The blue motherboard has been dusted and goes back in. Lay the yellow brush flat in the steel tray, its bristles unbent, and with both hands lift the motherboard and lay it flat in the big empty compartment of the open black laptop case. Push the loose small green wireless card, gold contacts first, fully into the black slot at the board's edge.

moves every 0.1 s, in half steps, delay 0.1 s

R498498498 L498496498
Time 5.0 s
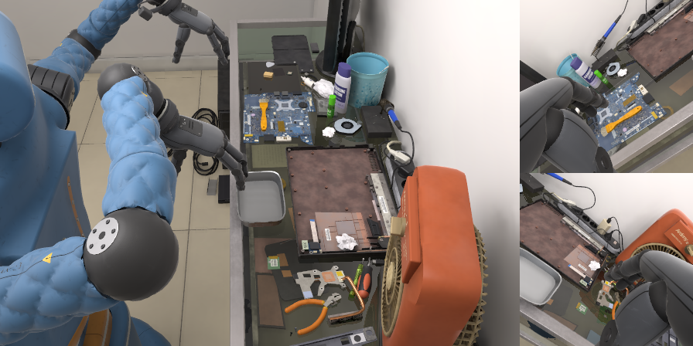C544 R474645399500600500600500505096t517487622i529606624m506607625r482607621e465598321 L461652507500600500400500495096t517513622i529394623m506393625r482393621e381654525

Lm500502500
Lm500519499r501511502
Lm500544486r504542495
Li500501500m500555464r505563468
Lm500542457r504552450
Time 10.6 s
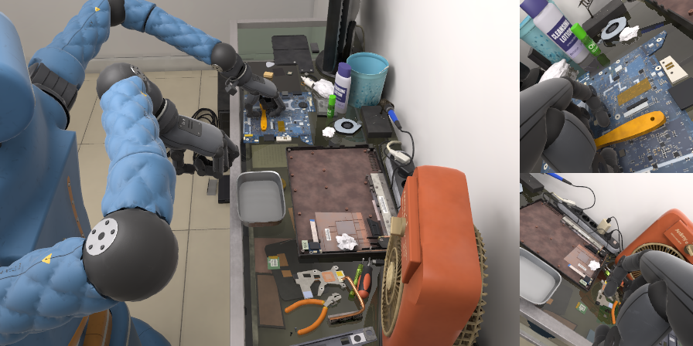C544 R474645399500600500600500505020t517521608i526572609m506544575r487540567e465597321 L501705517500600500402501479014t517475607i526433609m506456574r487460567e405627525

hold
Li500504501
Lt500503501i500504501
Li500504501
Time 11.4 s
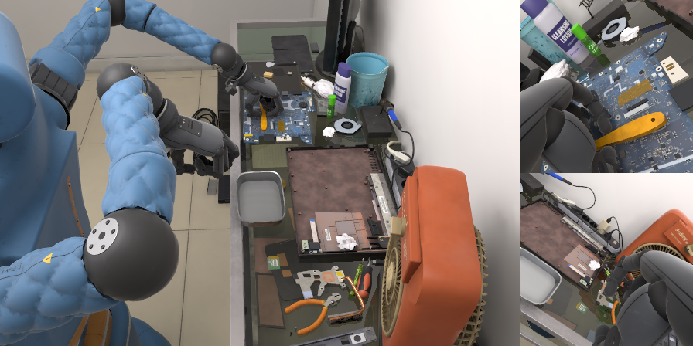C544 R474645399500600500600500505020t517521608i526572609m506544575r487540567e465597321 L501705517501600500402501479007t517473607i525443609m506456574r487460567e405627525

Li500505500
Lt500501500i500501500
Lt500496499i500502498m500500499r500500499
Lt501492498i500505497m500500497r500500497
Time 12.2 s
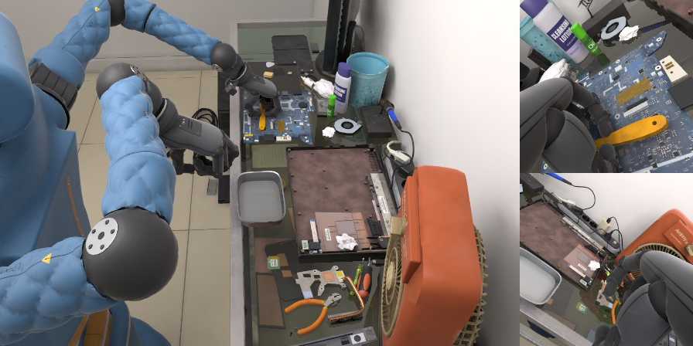C544 R474645399500600500600500505020t517521608i526572609m506544575r487540567e465597321 L501705517500600500402500479001t518469607i524448608m506456571r487460563e405627525

Lm500500497r500500497
L496498499m500500497r500500497
L496490499
L496480499m500500497r500499498
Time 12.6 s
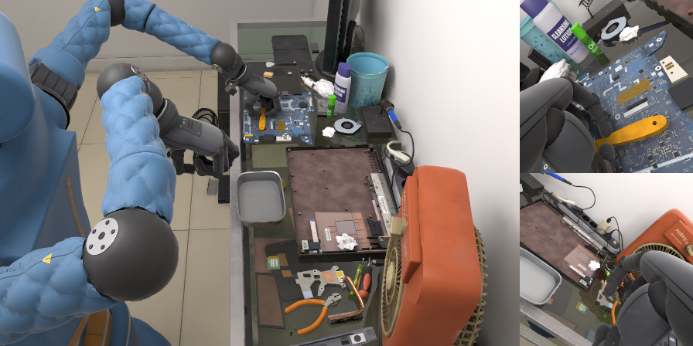C544 R474645399500600500600500505020t517521608i526572609m506544575r487540567e465597321 L501705517500600500402500479001t517469607i524448608m506456567r487460559e405627525

L498466498t501494498i499508496m500500497r500499498
L497456495t501497499i500506497
L498448487500502500500i500505497m500499499r500499499
L498442477500504500500
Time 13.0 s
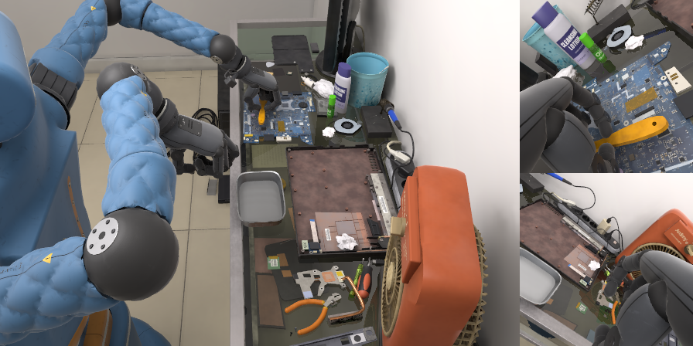C544 R474645399500600500600500505020t517521608i526572609m506544575r487540567e465597321 L500698516500600500402500479001t517469607i524448609m506456564r487459557e403627525

L497444451500506500500r500499500
L496456424500508500500
L494474409500508500500
L493490403500508500500i500506496e533470488
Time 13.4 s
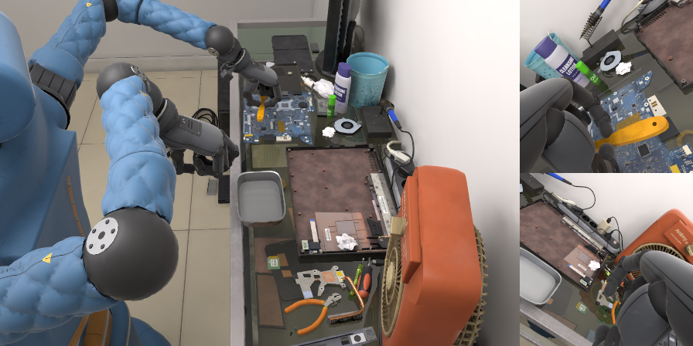C544 R474645399500600500600500505020t517521608i526572609m506544575r487540567e465597320 L500688504501600500401501483001t517469607i524448609m506455564r486458557e402624525

R498498498 L494498401500508502500t501495498e541472485
L496496402500508502500i499507495e548468480
L496496402498508500500t501493497i499508495e551462475
L495496404498510500500t501492497i499509494e554468471
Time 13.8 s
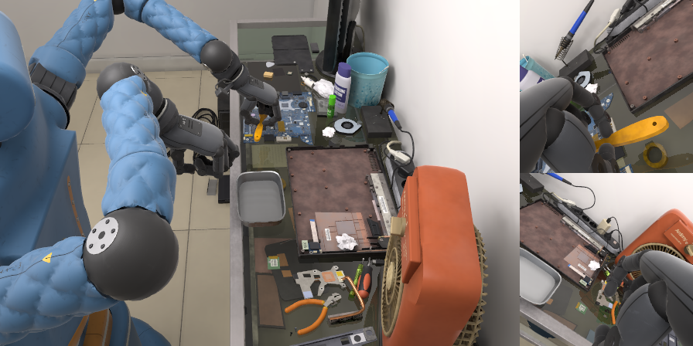C544 R474645399500600500600500505020t517521608i526572609m506544575r487540567e465597320 L499687483500600501401500489001t517469607i524448609m506455564r486458557e410617522

L493498403500510500500m500500499
L494498401500508500500r500499499
L496496402500508498500t501493497
L495496404500508500500t502492497
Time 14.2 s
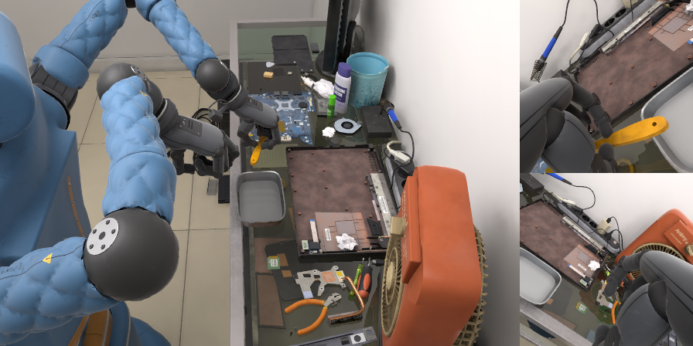C544 R474645399500600500600500505020t517521608i526572609m506544575r487540567e465597321 L499688462500600501400500496001t517469607i524448609m506455563r486457557e422610515

L493498403498508500500
L495502406498508500500
L495516418500506500500
L496528434
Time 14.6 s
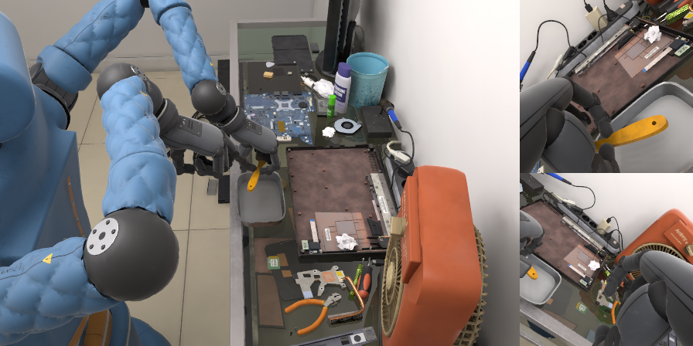C544 R474645399500600500600500505020t517521608i526572609m506544575r487540567e465597321 L498688441500600500400500502001t517469607i524448609m506455563r486457556e435605504

L497536461
L499534486t501493497i499508495
L498520498t501494498
Lt501497499i500505497
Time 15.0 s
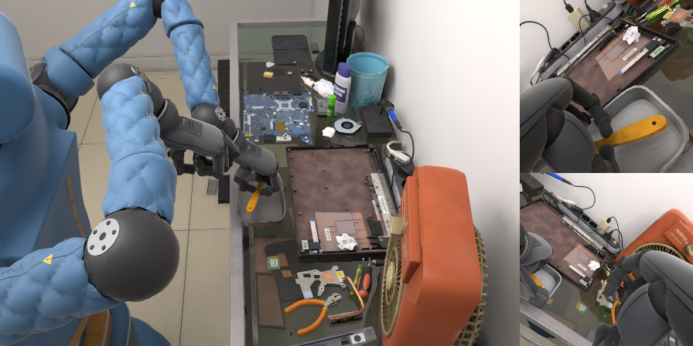C544 R474645399500600500600500505020t517521608i526572609m506544575r487540567e465597321 L498696434500600500400500502001t517469607i524448609m506455563r486457556e444607497

hold
Lm500500501r500501501
L498498498
L502504498
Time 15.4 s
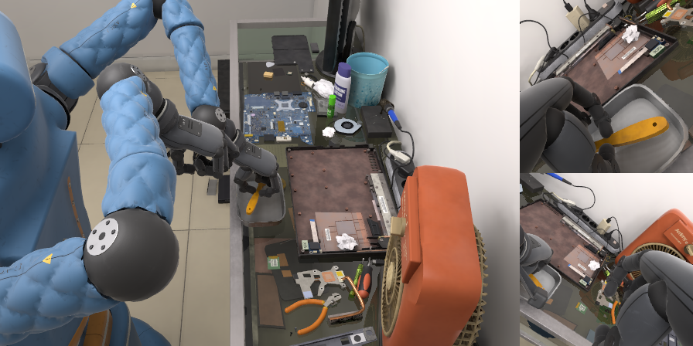C544 R474645399500600500600500505020t517521608i526572609m506544575r487540567e465597321 L498697434500600500400500502002t517470608i524448609m506455563r486457557e445608497

L507510497
L504516499
L500520498
L498518500
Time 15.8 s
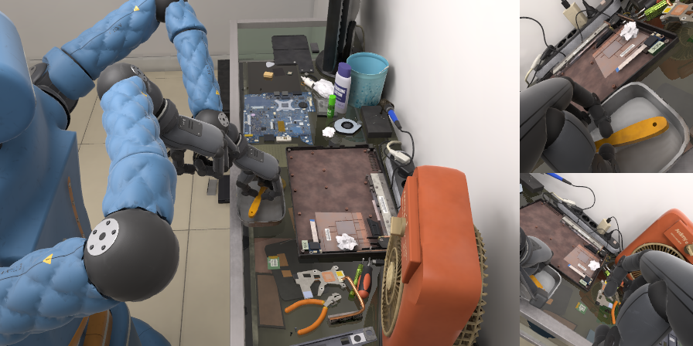C544 R474645399500600500600500505020t517521608i526572609m506544575r487540567e465597321 L499700434500600500400500502002t517470608i524448609m506455564r486458557e446610496

L498514500
L498510498
L498508498
hold
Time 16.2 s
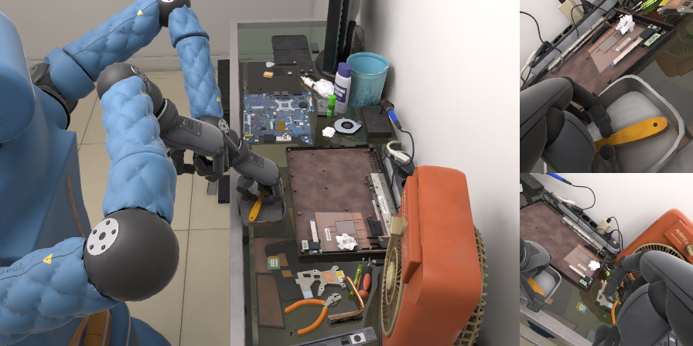C544 R474645399500600500600500505020t517521608i526572609m506544575r487540567e465597321 L499703434500600500400500502002t517470608i524448609m506455564r486458557e448612496

hold
hold
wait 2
L500498498
hold
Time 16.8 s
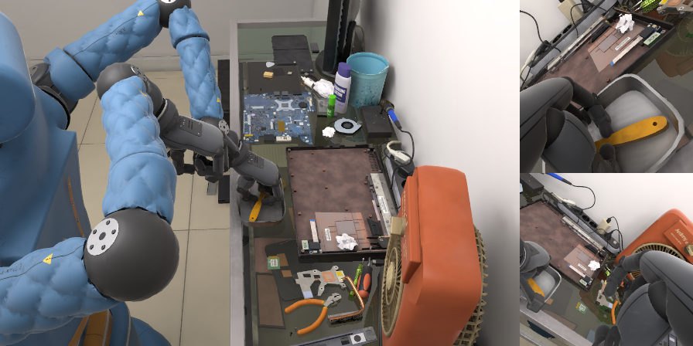C544 R474645399500600500600500505020t517521608i526572609m506544575r487540567e465597321 L499704434500600500400500502002t517470608i524448609m506455564r486458557e448613495

hold
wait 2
Lt500498499i500502498
Lt499500500i500501500
Lt500501500i500499500
